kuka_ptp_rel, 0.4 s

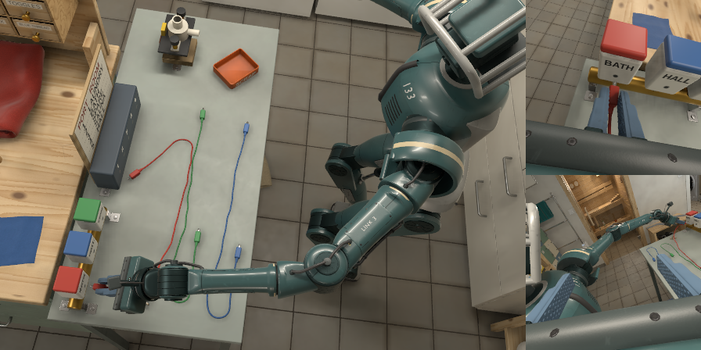R joints 66 31 -9 119 -58 79 5, 304 -81 1304, -14 98 -17, 98 11 -17, 110. L joints 85 66 -90 47 -78 34 -13, 627 659 981, 77 17 -62, 21 -98 -1, 13. Torso joints 373. Base. Camera 319 807 2098, 5 -43 -90, -95 -31 9

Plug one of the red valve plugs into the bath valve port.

R: PTP_REL {A1 -0.02, A2 -0.10, A3 -0.18, A4 -0.24, A5 -0.11, A6 0.05, A7 -0.18}
L: PTP_REL {A1 -1.06, A2 -6.77, A3 3.08, A4 -11.82, A5 4.58, A6 2.20, A7 -8.11}
L: GRIP(0.0)
